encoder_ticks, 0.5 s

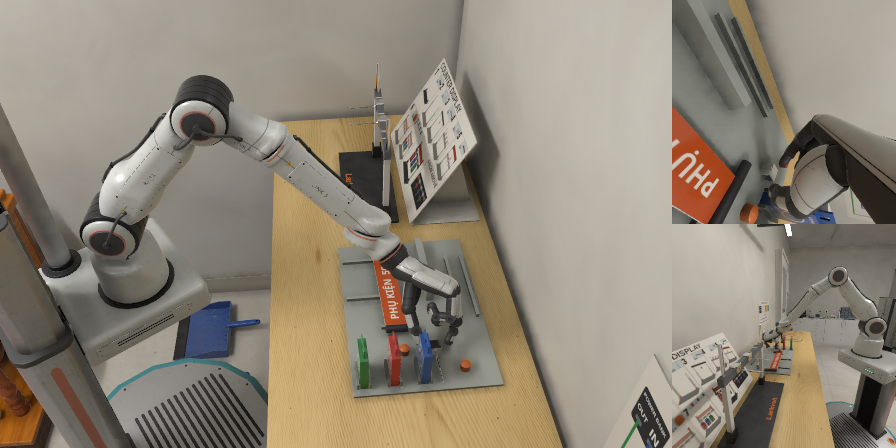R joints 37 34 106 -108 29 67, 520 -505 52, -32 -50 -80, 84 -54 0, 21, tips 21 37 176, 22 96 178, 9 62 105, -14 57 94, -31 56 85. Torso joints 555. Base. Camera -112 -1056 1168, 42 60 -68, 80 -60 -3
2472,2439,3251,814,2382,2808,21,21,37,176,22,96,178,9,62,105,-14,57,94,-31,56,85,555,0,0,2048

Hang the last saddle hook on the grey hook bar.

2473,2461,3252,763,2383,2860,21,21,37,176,21,96,178,9,62,105,-15,57,94,-30,56,85,555,0,0,2048
